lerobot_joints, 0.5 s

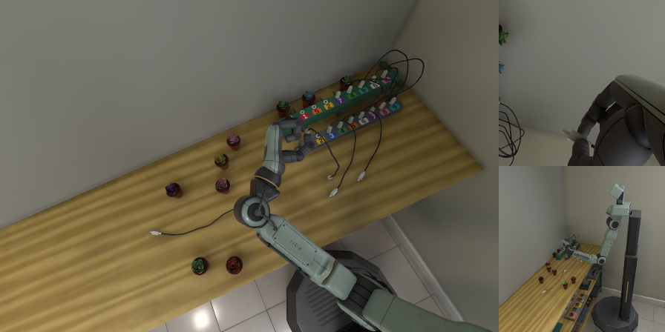R joints -26 11 107 -89 -81 -11, 591 -42 273, -2 -99 -13, 96 -5 27, 0, tips 23 42 129, 25 66 132, 8 54 76, -13 52 67. Torso joints 691. Base. Camera 347 191 840, 38 -8 -92, -45 -88 -11
{"j1.pos": -25.8, "j2.pos": 11.0, "j3.pos": 106.8, "j4.pos": -88.6, "j5.pos": -80.8, "j6.pos": -10.7, "grip.pos": 0, "thumb_x.pos": 22.8, "thumb_y.pos": 41.8, "thumb_z.pos": 128.9, "index_x.pos": 25.0, "index_y.pos": 65.8, "index_z.pos": 132.2, "middle_x.pos": 7.8, "middle_y.pos": 54.1, "middle_z.pos": 75.7, "ring_x.pos": -13.3, "ring_y.pos": 51.9, "ring_z.pos": 67.1, "t1.pos": 690.7, "forward.pos": 0.0, "left.pos": 0.0, "turn_left.pos": 0.0}

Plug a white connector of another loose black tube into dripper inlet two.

{"j1.pos": -14.8, "j2.pos": 13.5, "j3.pos": 98.3, "j4.pos": -75.3, "j5.pos": -74.3, "j6.pos": -12.3, "grip.pos": 0, "thumb_x.pos": 25.8, "thumb_y.pos": 66.2, "thumb_z.pos": 114.5, "index_x.pos": 30.5, "index_y.pos": 40.8, "index_z.pos": 112.7, "middle_x.pos": 7.8, "middle_y.pos": 54.1, "middle_z.pos": 76.3, "ring_x.pos": -13.4, "ring_y.pos": 52.0, "ring_z.pos": 67.0, "t1.pos": 690.7, "forward.pos": 0.1, "left.pos": 0.0, "turn_left.pos": 0.0}
